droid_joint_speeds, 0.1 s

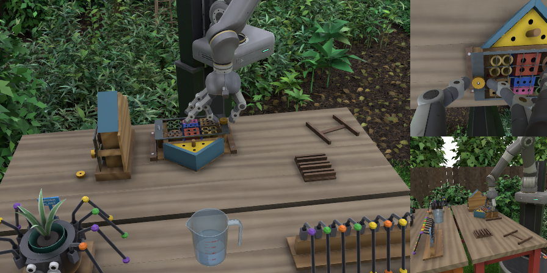R joints -16 35 -70 138 41 49 22, 301 -256 106, 0 0 -100, -65 -76 0, 33, tips 0 -29 176, 30 121 160, 0 27 178, -30 121 159. Torso joints 764. Base. Camera 1219 -1091 863, -64 53 -56, 65 76 -4

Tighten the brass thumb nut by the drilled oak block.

[0.36, -0.38, 0.46, -0.02, -0.44, -0.32, -1.34, 0.78, 0.000, 0.000, 0.000, 0.000, 0.000, 0.000, 0.000, 0.000, 0.000, 0.000, 0.000, 0.000, 0.000, 0.000, 0.000, 0.00]
